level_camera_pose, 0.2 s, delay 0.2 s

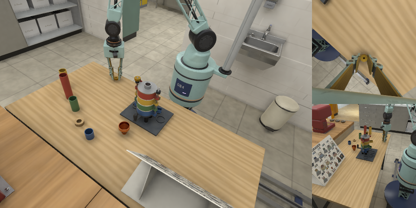R -194 744 1001, 0 100 0, -100 0 -8, 29. Base. Camera 774, 8 70 71, 99 -11 0
R452686500500600500400500492029 B500500500

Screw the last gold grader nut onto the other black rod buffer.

R456671494500600500403500477018
